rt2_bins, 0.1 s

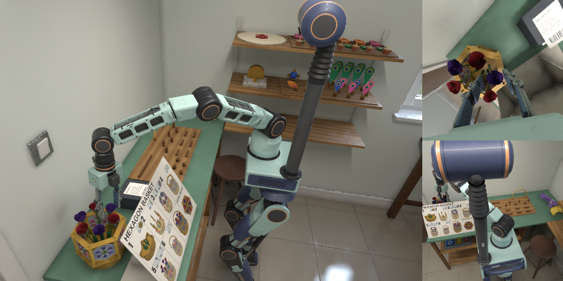R 580 411 194, 4 9 -100, -42 -90 -10, 56. Base. Camera 149 1045 970, 10 -83 -55, -99 -15 6

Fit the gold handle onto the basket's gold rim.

0 128 128 128 128 128 128 151 128 128 128
